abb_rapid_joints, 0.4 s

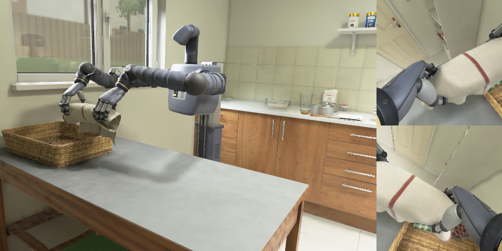R joints 82 33 -70 84 70 -70 36, 647 -96 232, -8 15 -99, 95 30 -3, 77, tips 11 1 125, 20 95 124, 4 91 125, -12 87 121, -27 89 109. L joints 92 37 -86 106 59 -81 94, 586 93 235, 5 -26 -97, -95 -31 4, 61, tips 11 -8 124, 20 -86 125, 4 -81 125, -12 -78 122, -27 -80 109. Torso joints 682. Base. Camera 1057 1263 463, -61 -77 -21, -79 62 4
T_ROB_R: MoveAbsJ [82.2,32.7,-70.4,84.2,70.0,-69.9,35.7], vmax, fine, tool0;
T_ROB_R: g_MoveTo 77.4;
T_ROB_R: Set_thumb [10.8,0.6,124.7];
T_ROB_R: Set_index [19.7,95.5,124.4];
T_ROB_R: Set_middle [3.8,90.6,124.9];
T_ROB_R: Set_ring [-12.0,86.8,121.4];
T_ROB_R: Set_little [-27.5,89.3,109.1];
T_ROB_L: MoveAbsJ [92.3,36.8,-85.6,106.0,58.6,-80.7,94.1], vmax, fine, tool0;
T_ROB_L: g_MoveTo 60.7;
T_ROB_L: Set_thumb [10.9,-8.1,124.2];
T_ROB_L: Set_index [19.9,-86.3,124.8];
T_ROB_L: Set_middle [4.3,-81.3,124.9];
T_ROB_L: Set_ring [-12.5,-77.7,121.8];
T_ROB_L: Set_little [-27.3,-79.6,109.1];
Set_torso [681.7];
Set_base [0.0,0.0,0.0];

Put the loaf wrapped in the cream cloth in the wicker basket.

T_ROB_R: MoveAbsJ [82.3,36.0,-69.4,81.0,74.1,-69.0,28.3], vmax, fine, tool0;
T_ROB_R: g_MoveTo 62.6;
T_ROB_R: Set_thumb [15.2,13.9,125.9];
T_ROB_R: Set_index [21.0,83.9,125.5];
T_ROB_R: Set_middle [4.5,89.3,124.8];
T_ROB_R: Set_ring [-12.1,87.4,121.3];
T_ROB_R: Set_little [-27.5,89.7,109.1];
T_ROB_L: MoveAbsJ [92.5,28.5,-85.8,100.3,57.1,-82.2,96.7], vmax, fine, tool0;
T_ROB_L: g_MoveTo 44.6;
T_ROB_L: Set_thumb [15.0,-19.9,124.1];
T_ROB_L: Set_index [20.9,-79.3,125.8];
T_ROB_L: Set_middle [4.3,-80.3,124.9];
T_ROB_L: Set_ring [-12.6,-78.2,121.7];
T_ROB_L: Set_little [-27.3,-80.2,109.1];
